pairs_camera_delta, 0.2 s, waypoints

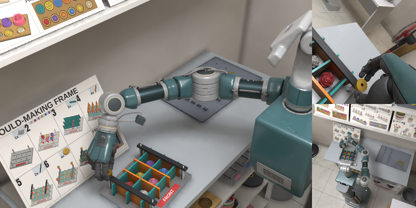R -153 215 1264, 1 79 62, -31 59 -74, 28, tips 16 27 123, 23 70 125, 6 70 124, -10 40 65, -21 39 59. Base. Camera 1034, -1 -79 -61

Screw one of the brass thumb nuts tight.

position x=+0 y=+0 z=+1 rotation rx=+0.1 ry=+0.2 rz=+0.1 grip=+5 thumb thumb_x=-1 thumb_y=-5 thumb_z=+1 index index_x=+0 index_y=+1 index_z=+0 middle middle_x=+0 middle_y=+1 middle_z=+0 ring ring_x=+0 ring_y=+0 ring_z=+2 little little_x=+0 little_y=+0 little_z=+1 | base forward=+0 left=+0 turn_left=+0.0
